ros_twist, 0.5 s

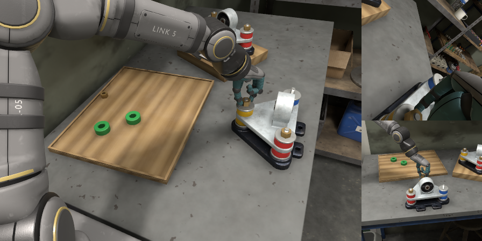R 547 -147 95, 1 0 -100, 79 -61 0, 10, tips 14 23 105, 13 53 106, 6 37 58. Base. Camera 12 -246 516, 66 34 -67, 41 -91 -6

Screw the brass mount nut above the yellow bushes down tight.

twist: {linear: {x: 0.000, y: 0.000, z: 0.000}, angular: {x: 0.00, y: 0.00, z: 0.00}}
gripper: {position: 0.005}
thumb: {thumb_x: -0.030, thumb_y: 0.013, thumb_z: -0.001}
index: {index_x: 0.026, index_y: -0.012, index_z: -0.001}
middle: {middle_x: 0.000, middle_y: 0.000, middle_z: 0.000}
cmd_vel: {linear: {x: 0.000, y: 0.000}, angular: {z: 0.000}}
